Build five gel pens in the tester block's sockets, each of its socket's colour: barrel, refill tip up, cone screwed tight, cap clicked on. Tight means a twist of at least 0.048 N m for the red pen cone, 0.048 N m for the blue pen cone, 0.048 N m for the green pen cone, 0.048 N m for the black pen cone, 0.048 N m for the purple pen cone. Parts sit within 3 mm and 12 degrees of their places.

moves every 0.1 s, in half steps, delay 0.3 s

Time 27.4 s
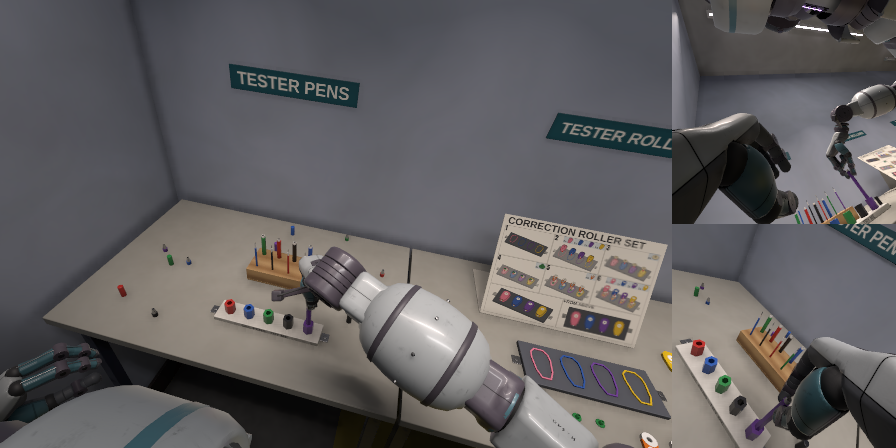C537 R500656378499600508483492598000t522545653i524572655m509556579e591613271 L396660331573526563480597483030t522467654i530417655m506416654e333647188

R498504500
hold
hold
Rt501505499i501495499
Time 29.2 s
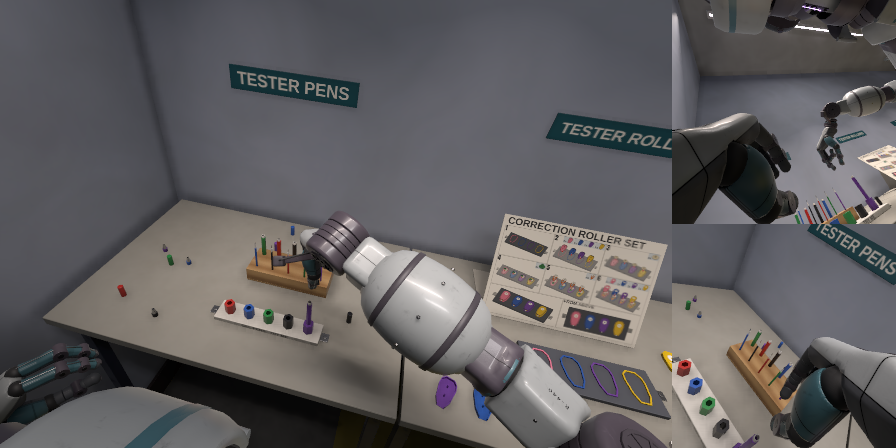C537 R499637390498600508482492598012t522535653i523581655m509555586e589609285 L396660331573526563480597483030t522467654i530417655m506416654e333647188

R495498611502496500500m500500503e461508580
R494516607e461510571
R495534601502498498500m500500502e459518561
R496566579m500500502e466530538
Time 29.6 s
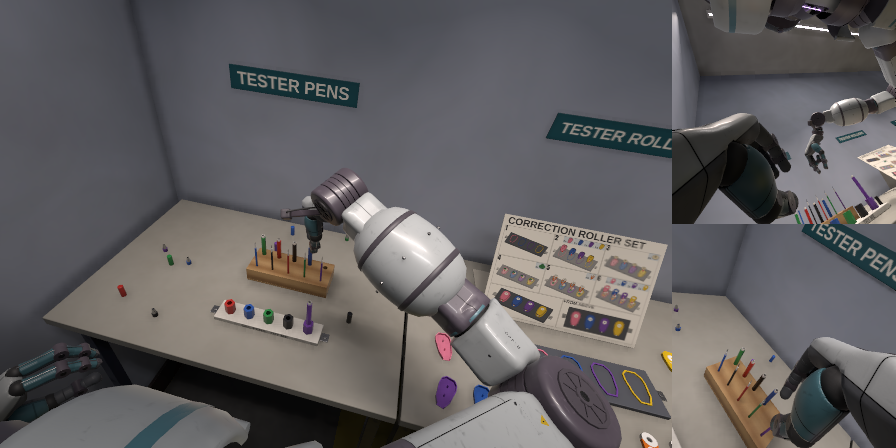C537 R498633414498600507479493597012t522535653i523581655m509554590e581611304 L396660331573526563480597483030t522467654i530417655m506416654e333647188

R497590553e474540515
R501602525502500500500e485546495
R503596507e491540484
R502576498
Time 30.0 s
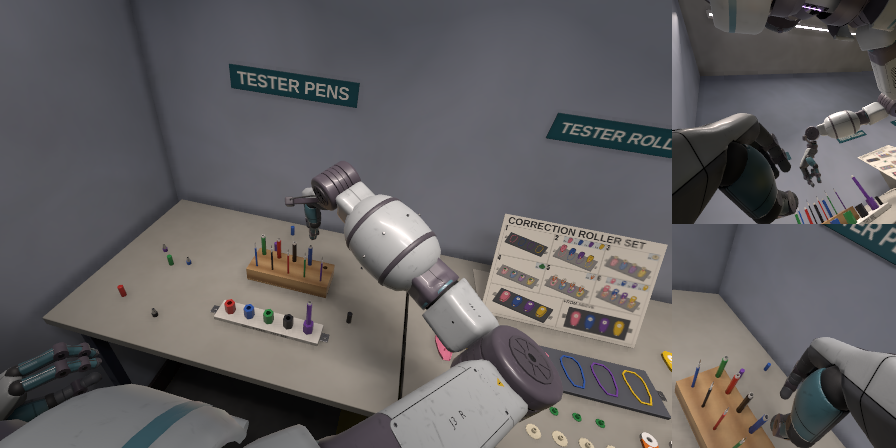C537 R497645432498600507478493597012t522535653i523581655m509554593e573616313 L396660331573526563480597483030t522467654i530417655m506416654e333647188

R500550498
R498524500
hold
hold
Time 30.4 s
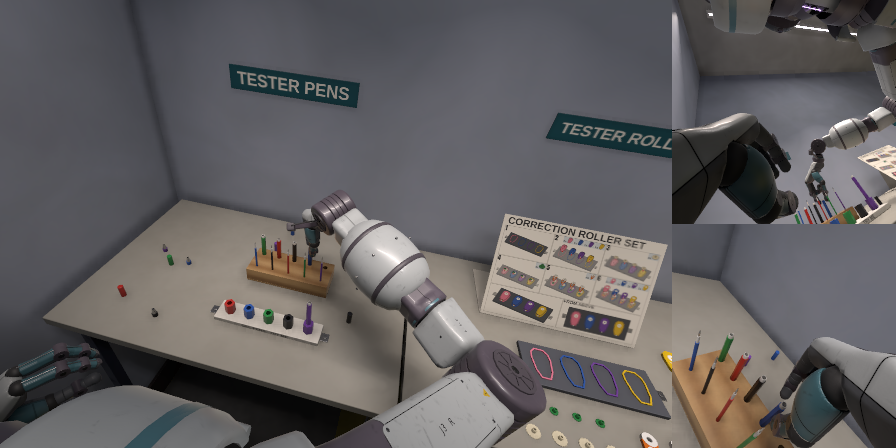C537 R497661433498600508478492597012t522535653i523581655m509554593e571623311 L396659331573526563480597483030t522467654i530417655m506416654e333647188

R500500498
hold
hold
Rt500504500i500496500
